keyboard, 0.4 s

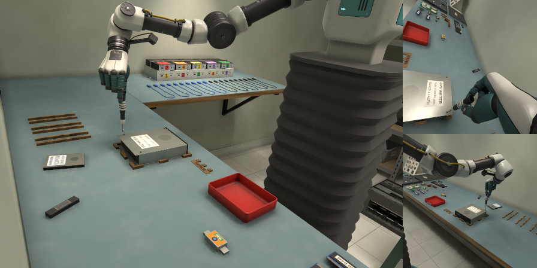R -216 263 833, 4 100 -7, 5 -7 -100, 3, tips 18 34 124, 16 61 126, 6 43 66, -9 41 59, -20 38 55. Base. Camera 1226, 4 40 92, 100 -9 0

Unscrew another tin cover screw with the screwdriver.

> d2 r4 w3 e24 x3
